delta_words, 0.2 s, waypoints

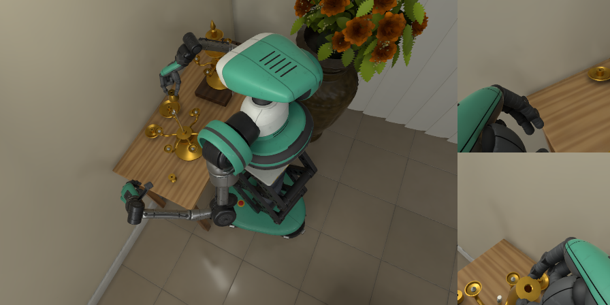R -318 903 739, -6 90 -43, -99 0 14, 9, tips 19 29 124, 19 63 125, 6 45 62, -10 43 56, -22 42 51. L -475 1105 397, 10 90 42, 83 15 -54, 24, tips 14 -27 124, 24 -66 125, 7 -66 125, -10 -40 66, -22 -40 60. Base. Camera 2022, -8 89 44, 100 9 0

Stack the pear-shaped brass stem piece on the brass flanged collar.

R left 3 down 3 near 24 tipaway 2 ccw 1 close 9t501527490i501474489m500500500r500500500l500500500 L near 1 open 1t500500500i500499500r500500500l500500500 B500500500
